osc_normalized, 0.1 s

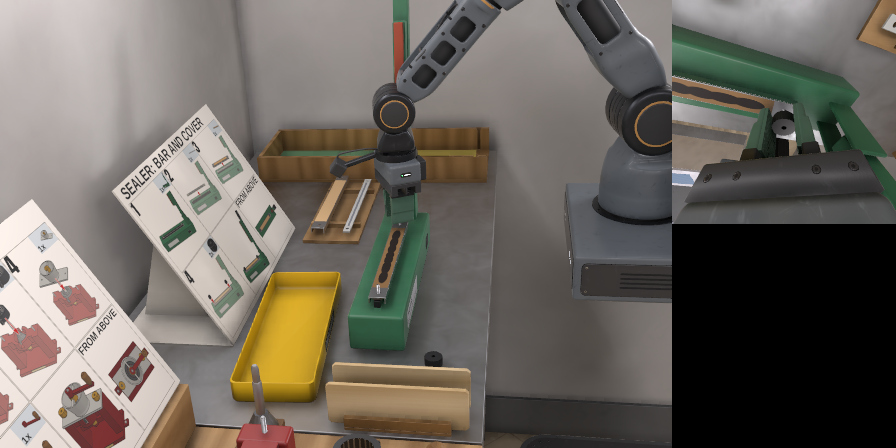R 469 74 958, -1 0 -100, 44 -90 0, 24. Base. Camera 271 1387 1559, 21 -88 -42, -98 -20 -8

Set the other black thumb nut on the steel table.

[-0.009, 0.002, 0.014, 0.000, 0.000, 0.000, 0.99, 0.000, 0.000, 0.000]
